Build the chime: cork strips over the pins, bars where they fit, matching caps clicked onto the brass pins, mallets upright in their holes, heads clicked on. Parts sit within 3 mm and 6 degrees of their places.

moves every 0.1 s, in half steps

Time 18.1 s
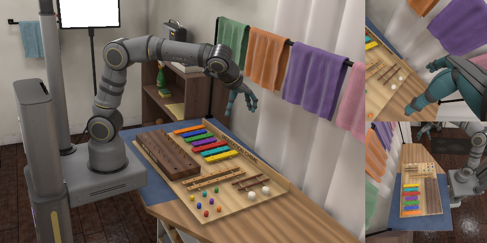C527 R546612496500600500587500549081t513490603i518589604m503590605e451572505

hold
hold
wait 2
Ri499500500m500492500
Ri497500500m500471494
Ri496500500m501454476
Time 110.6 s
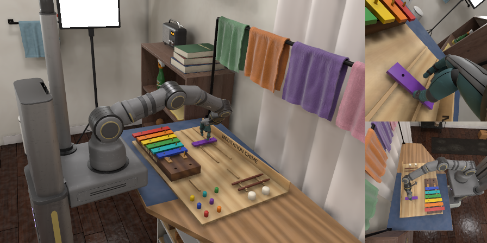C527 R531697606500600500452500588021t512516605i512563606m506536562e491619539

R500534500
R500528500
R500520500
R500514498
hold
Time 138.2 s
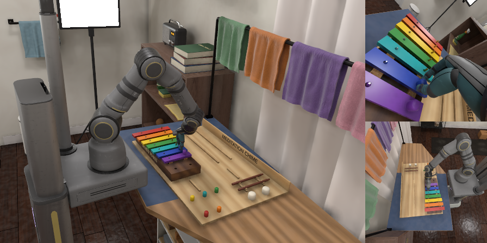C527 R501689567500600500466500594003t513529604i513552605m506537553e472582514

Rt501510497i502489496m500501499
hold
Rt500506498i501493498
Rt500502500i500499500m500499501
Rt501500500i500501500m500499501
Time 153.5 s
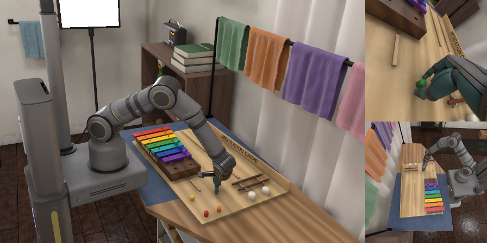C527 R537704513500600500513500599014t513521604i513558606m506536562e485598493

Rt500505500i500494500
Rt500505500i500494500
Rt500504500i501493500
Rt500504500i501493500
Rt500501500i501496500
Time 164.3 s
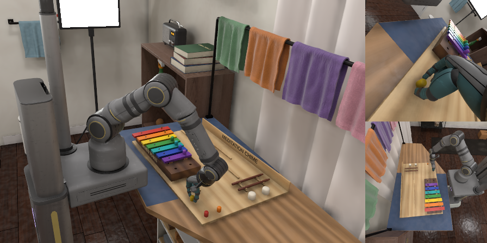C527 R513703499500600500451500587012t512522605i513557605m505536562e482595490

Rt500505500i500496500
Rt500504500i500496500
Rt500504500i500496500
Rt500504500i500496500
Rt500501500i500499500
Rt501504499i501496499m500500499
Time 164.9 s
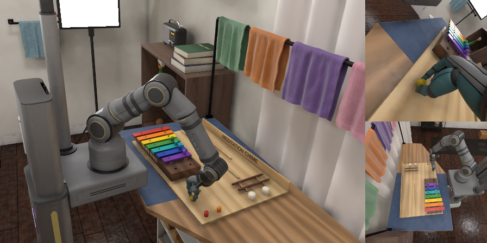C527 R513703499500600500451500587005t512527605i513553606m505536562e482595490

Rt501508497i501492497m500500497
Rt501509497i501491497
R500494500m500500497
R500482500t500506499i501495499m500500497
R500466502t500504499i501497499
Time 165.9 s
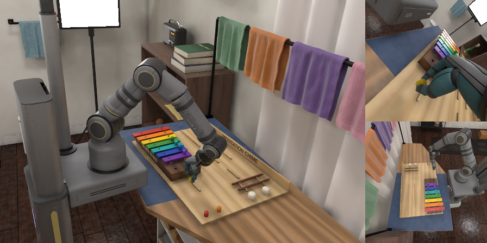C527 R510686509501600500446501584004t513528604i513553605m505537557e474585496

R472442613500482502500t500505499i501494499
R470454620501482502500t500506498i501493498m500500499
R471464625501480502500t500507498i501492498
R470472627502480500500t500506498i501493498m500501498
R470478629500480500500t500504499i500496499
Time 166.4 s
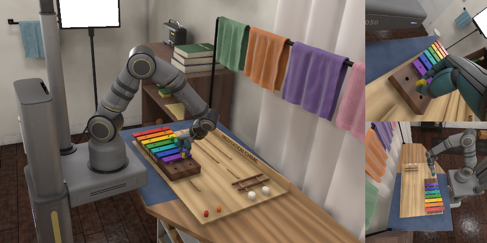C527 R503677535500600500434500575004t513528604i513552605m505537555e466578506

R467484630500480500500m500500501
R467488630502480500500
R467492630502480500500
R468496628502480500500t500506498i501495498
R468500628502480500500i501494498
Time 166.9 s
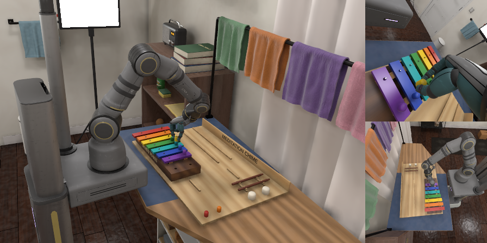C527 R496675564500600500423500564004t513528604i513552605m505537556e467579515

R468506628502480500500t500507498i501493498m500500499
R468512626502482500500t500508498i501492498m500500498
R470518618500484500500t501509497i502491497
R474524603500488500500m500501498
R480530581502490500500i501491497
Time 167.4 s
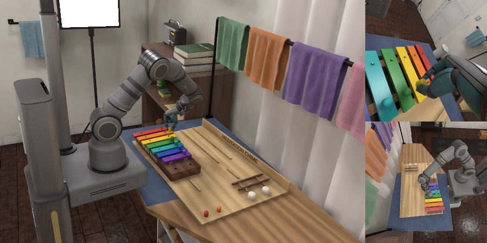C527 R489678590499600499416500553003t513529604i514552605m506538554e474586527

R488534555502494500500
R495532530502496499500
R498522510
hold
R500502498500500500500
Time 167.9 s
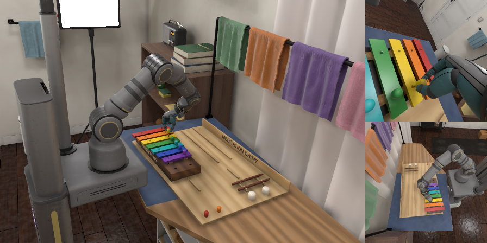C527 R487684596500600500414500551004t513529604i513552605m506538553e477591532

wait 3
R502502499
R502506499
R502510499
R502510499
R502508499
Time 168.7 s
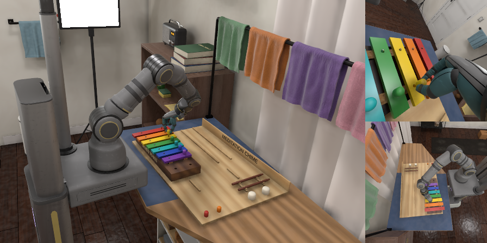C527 R488685596500600500414500551004t513529604i513552605m506538553e478592532

R500508498
R500510498
R500512498
R502514499
R502512500
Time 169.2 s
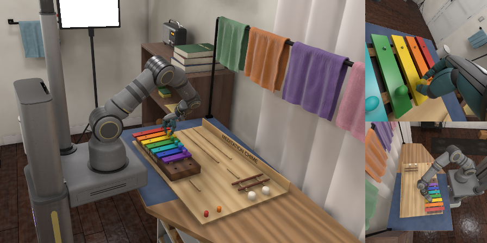C527 R488688596500600500414500551004t513529604i513552605m506538553e479593533

R500508500
R500504498
hold
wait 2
Rt500504499i501495499
Rt500499500i500499500
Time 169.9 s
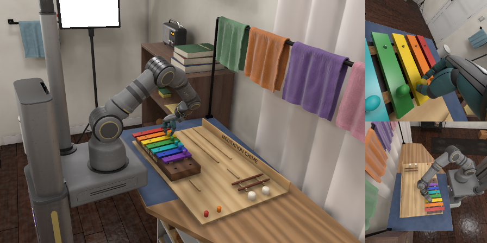C527 R488689596500600500414500551004t513529604i513552605m506538553e479594533

Ri500501500
Rt500499500i500502500
Rt500498500i500502500
Rt500497500i500503500
Rt500497500i500503500
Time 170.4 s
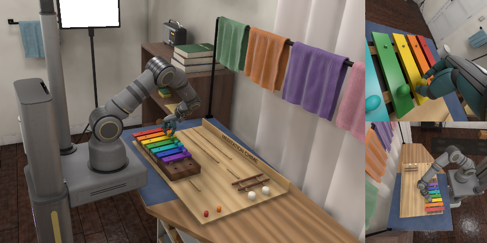C527 R488689596500600500414500551008t513526604i513555605m506538553e480594533

Rt500496500m500499504
Rt500496500m500499506
Ri500501500m500499506
R500490500m500499503
R500474500m500499503
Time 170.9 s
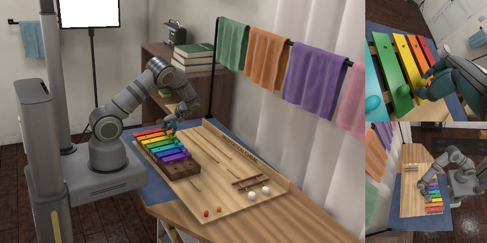C527 R488689596500600500414500551013t513521604i513558605m506536560e479594533

R505458489500502500500m500500502
R514448470500506500500
R525452440500514500500m500501501
R539462411500522500500e472456448
R549476388500528500500e471460443
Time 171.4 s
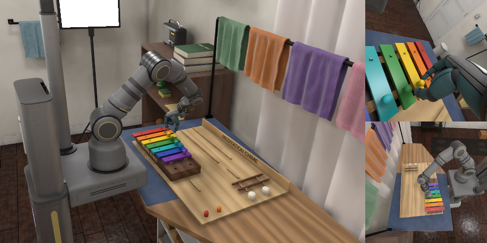C527 R491679587500600500418500557014t513521604i513558605m506536562e475586526

R553486377500532500500
R554492373500534502500
R555494371500538502500
R554498373500538502500
R554500373500540500500
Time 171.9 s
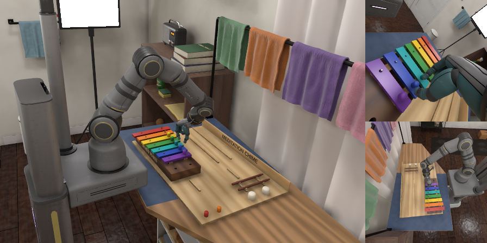C527 R504677560500600501436499577014t513521604i513558605m506537562e470580513

R554502373498540500500
R554504373498540500500
R554506373498540500500
R554510373500540500500
R556512374500540500500
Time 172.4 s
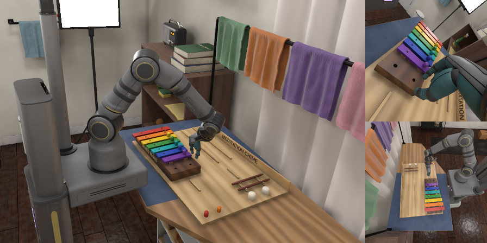C527 R516678532500600501463499593014t513521604i513558605m506537562e470580504

R554514375500540500500
R554516375498540500500
R554520375498538500500
R553528377498536500500
R552534381500534500500
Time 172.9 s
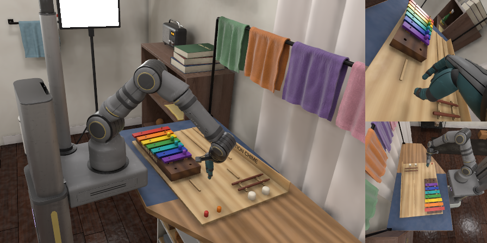C527 R528682504500600500492500600014t513521604i513558605m506537562e475586494

R547540394498530500500
R539546411498526500500
R528548437498520500500
R516548461500514500500
R509536482500508498500
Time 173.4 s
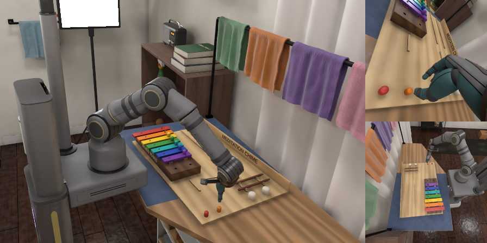C527 R536692486499600500511500599014t513521604i513558605m506537562e481597485

R503520495
hold
R500500502
hold
hold
hold
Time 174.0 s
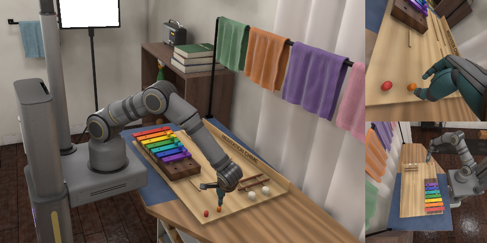C527 R536695485500600500512500599014t513521604i513558605m506537562e482598484

hold
R501500502
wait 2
R500514502
R498528501498500501500
R498536501
R500536502
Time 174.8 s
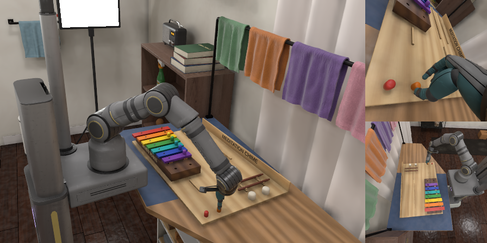C527 R536700485500600500512500599014t513521604i513558605m506537562e483600484

R500530500
R500522500
R500512500
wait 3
Rt500502500i500498500
Rt500504500i500496500
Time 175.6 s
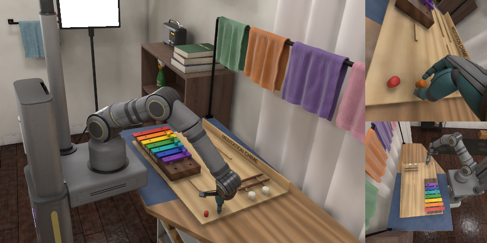C527 R536703485500600499512501599013t513521604i513558605m506537562e485603483

Ri500496500
Rt500503500i500496500
Rt499503500i500496500
Ri500496500
Rt499503500i500495500
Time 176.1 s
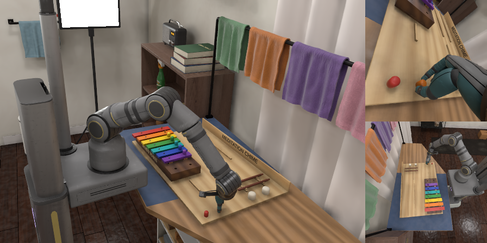C527 R536703485500600499512501599006t513526604i513552605m506537562e485603483

Rt501500500i500498500
Rt501504499i501495498m500500499
Rt501509498i501491497m500500497
R500498500t501509497
R500486500t500510497m500500497
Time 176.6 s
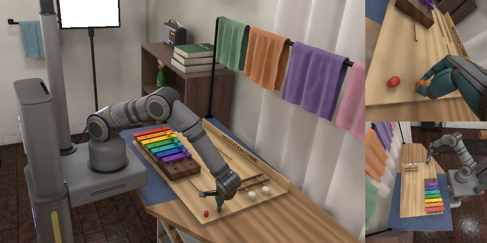C527 R536703485500600499512501599004t513527604i513550605m506537560e485603483

R500468502i501491497m500500497
R498446510500496500500t500506499i501494498
R492430523500490500500t500503500i501496499m500500497
R479422550500484500500
R466422580500478500500m500500499e465434551
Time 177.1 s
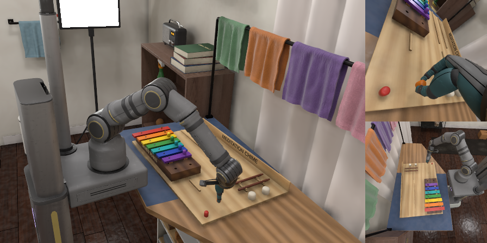C527 R535692489500600499507501600005t513526605i513550605m506537556e480595486

R454430608500474500500t500505499m500500501
R446440627502470500500t501506498i501495498m500500501
R441454638502466500500t501507498i501494498m499500500
R440462642501464502500t501508498i501493498m500500498
R439470646500462502500t501508498i501491498
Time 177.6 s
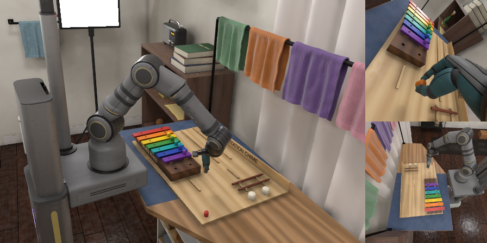C527 R523679516501600500484500599004t513527604i514551605m505537556e471582499

R437476645500462502500t501509497i501490497m500500498
R437482645500462500500t501508498i501491497m500501498
R437484645502462500500t500505498i500495498m500501499
R439488646502462500500t500506498i500494498
R437492645502462500500i501493498m500500501
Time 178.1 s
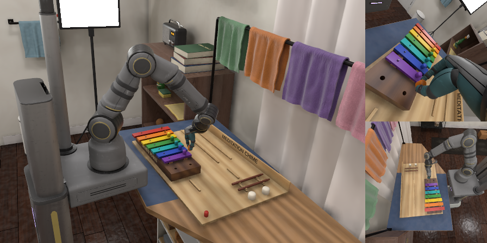C527 R508675548500600499457501590005t513527604i513550605m506538553e465577509

R437496645500462500500
R437498645500462500500t500507498
R439504646502464500500i501492497m500500499
R439508644502466500500t500508498i501491497
R441512638502470500500t501509498
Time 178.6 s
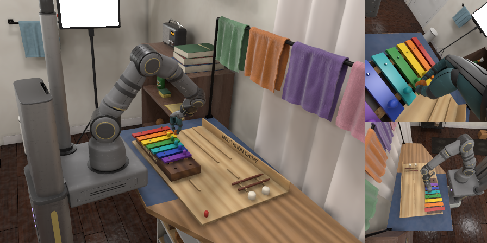C527 R494675580500600499433501574004t513527604i513550605m506538553e469581520

R443516628502472500500
R452522610502476500500t501509497
R461528589502482500500
R475532560500488500500
R485532535500492500500
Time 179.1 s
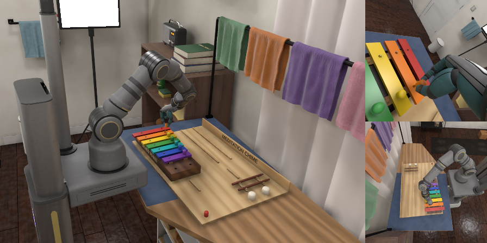C527 R484681603500600499421501561004t513527604i513550605m506538553e475589534

R494522515
hold
hold
hold
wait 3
R503498497
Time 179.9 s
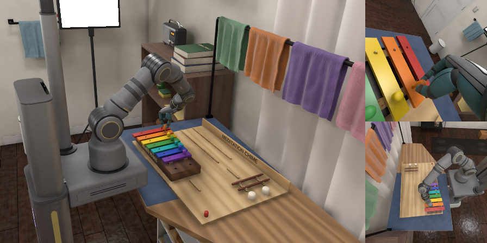C527 R483683605500600499420501560004t513527604i513550605m506538553e476592536

hold
hold
hold
hold
R500502500
R500506500
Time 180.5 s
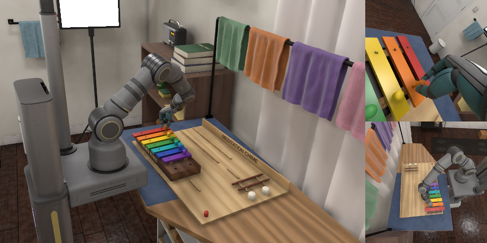C527 R483684605500600499420501560004t513527604i513550605m506538553e476592535

R500510500
R500510500
R500508498
R500508498
R500508498
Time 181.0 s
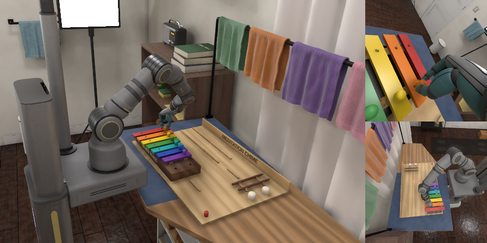C527 R483686605500600499420501560004t513527604i513550605m506538553e477593536

R500512498
R500512500
R500514498
R500510498
R500506498
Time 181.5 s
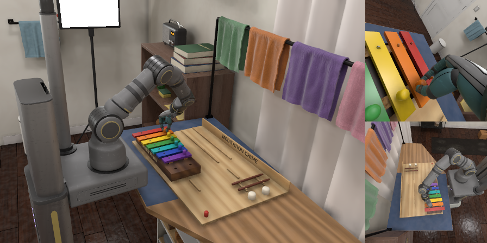C527 R483689605500600499420501560004t513527604i513550605m506538553e478594537

hold
hold
Rt500505499i501494499
Rt500501500i500499500
Rt500499500i500501500
